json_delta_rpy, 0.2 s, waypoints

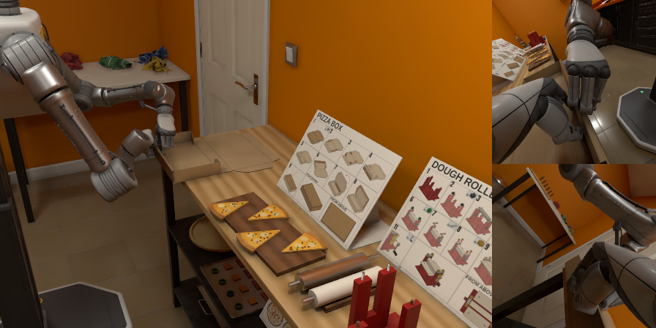R 462 108 21, 47 34 -82, 10 90 43, 0, tips 22 47 87, 20 44 132, 7 47 80, -11 43 71. L 494 106 19, -20 -1 -98, 0 100 -1, 22, tips 14 -25 134, 15 -80 136, 7 -47 80, -11 -44 71. Base. Camera 83 -1601 810, 38 81 -44, 91 -42 0

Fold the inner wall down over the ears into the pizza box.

{"right": {"position": {"x": 13.2, "y": -4.5, "z": -4.1}, "rotation": {"roll": -0.9, "pitch": -0.8, "yaw": -0.5}, "thumb": {"thumb_x": 0.3, "thumb_y": 0.9, "thumb_z": 0.3}, "index": {"index_x": -2.6, "index_y": 11.0, "index_z": 3.7}, "middle": {"middle_x": -0.1, "middle_y": -0.2, "middle_z": 0.5}, "ring": {"ring_x": 0.0, "ring_y": 0.0, "ring_z": -0.1}}, "left": {"position": {"x": -13.7, "y": 0.9, "z": -4.7}, "rotation": {"roll": 0.0, "pitch": 1.3, "yaw": 0.3}, "grip": 0.22, "thumb": {"thumb_x": -0.1, "thumb_y": 2.1, "thumb_z": 0.5}, "index": {"index_x": 1.2, "index_y": 1.7, "index_z": -0.1}, "middle": {"middle_x": -0.1, "middle_y": 0.0, "middle_z": -0.2}, "ring": {"ring_x": 0.0, "ring_y": 0.0, "ring_z": 0.1}}, "base": {"forward": -0.1, "left": 0.0, "turn_left": 0.0}}
